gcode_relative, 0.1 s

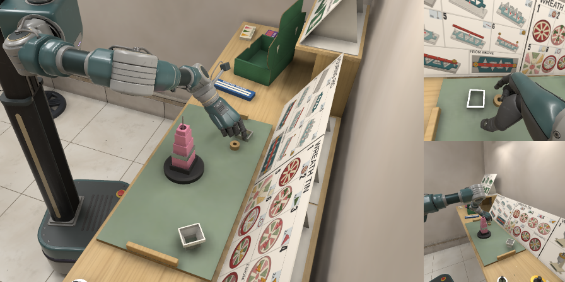R 617 -99 60, 26 23 -94, 66 -75 0, 51, tips 15 1 124, 15 91 125, 6 43 74, -10 40 66, -22 39 59. Base. Camera 543 -1042 891, 0 73 -68, 100 3 3

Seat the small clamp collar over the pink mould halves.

G91 G1 X5.1 Y0.2 Z-1.8 A-0.3 B0.1 C4.1 S51.4
